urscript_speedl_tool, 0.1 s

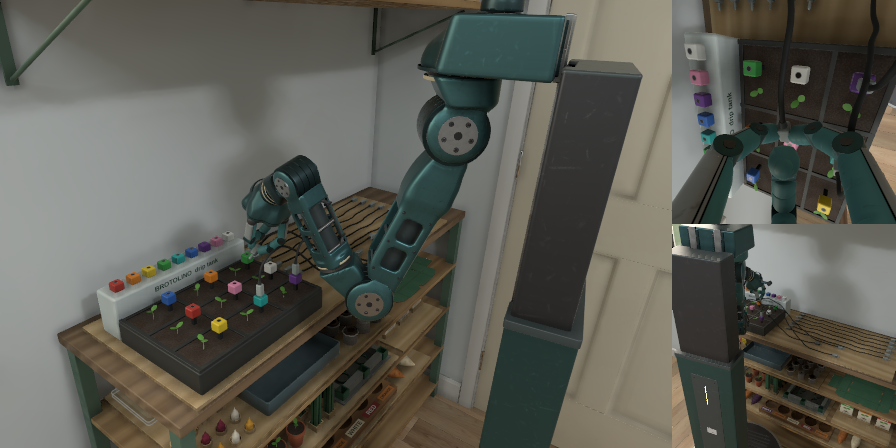R -159 456 896, -29 93 22, 44 33 -84, 15, tips 0 -13 155, 12 7 150, 18 -11 99. Base. Camera 1476, 1 41 91, 100 -3 0

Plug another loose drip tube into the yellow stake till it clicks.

speedl(in_tool([-0.133, 0.103, -0.054, 0.13, 0.18, -0.19]), a=5)
rq_move(253)
set_thumb([0.000, 0.000, 0.000])
set_index([0.000, 0.000, 0.000])
set_middle([0.000, 0.000, 0.000])
set_base([0.000, 0.000, 0.00])
